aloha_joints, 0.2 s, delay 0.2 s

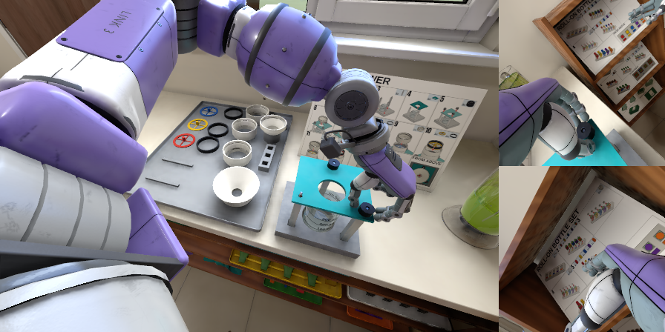R joints -38 16 4 130 67 41 43, 264 -315 94, 98 21 0, 21 -98 0, 96, tips 15 -12 123, 21 106 124, 4 106 125, -13 107 122. L joints 141 47 -122 116 105 -33 -12, 459 70 164, 1 0 -100, -33 94 0, 29, tips 15 -25 125, 24 -69 125, 6 -69 126, -10 -40 64. Torso joints 398. Base. Head 50 46. Camera 149 61 498, 45 53 -72, 76 -65 0
[2.467, 0.821, -2.132, 2.029, 1.830, -0.578, -0.209, 0.30, 0.015, -0.025, 0.125, 0.024, -0.069, 0.125, 0.006, -0.069, 0.126, -0.010, -0.040, 0.064, -0.660, 0.280, 0.075, 2.268, 1.163, 0.722, 0.748, 1.00, 0.015, -0.012, 0.123, 0.021, 0.106, 0.124, 0.004, 0.106, 0.125, -0.013, 0.107, 0.122, 0.398, 0.000, 0.000, 0.000, 0.869, 0.809]

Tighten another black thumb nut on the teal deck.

[2.444, 0.837, -2.082, 2.214, 1.133, -0.736, 0.857, 0.30, 0.015, -0.025, 0.125, 0.024, -0.069, 0.125, 0.006, -0.069, 0.126, -0.010, -0.041, 0.065, -0.659, 0.280, 0.075, 2.267, 1.163, 0.721, 0.748, 1.00, 0.015, -0.012, 0.123, 0.021, 0.106, 0.124, 0.004, 0.106, 0.125, -0.013, 0.107, 0.122, 0.399, 0.000, 0.000, 0.000, 0.869, 0.809]
